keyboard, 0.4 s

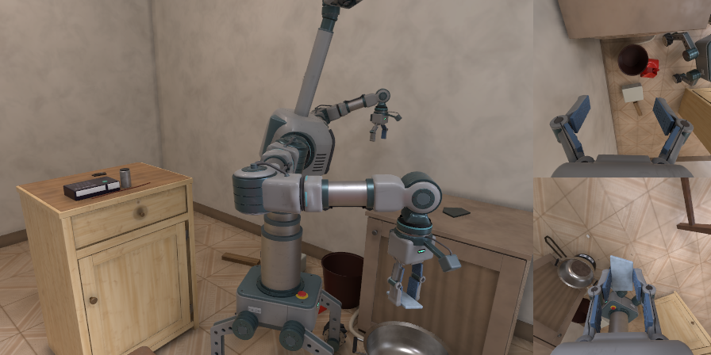R 284 433 640, -1 100 0, -92 -1 -39, 35. L 562 328 1799, 0 100 0, -72 0 -69, 96. Base. Camera 1234, 0 28 96, 100 -1 0

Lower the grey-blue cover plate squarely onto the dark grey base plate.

R> w1 x3 B -21 -16 12.6
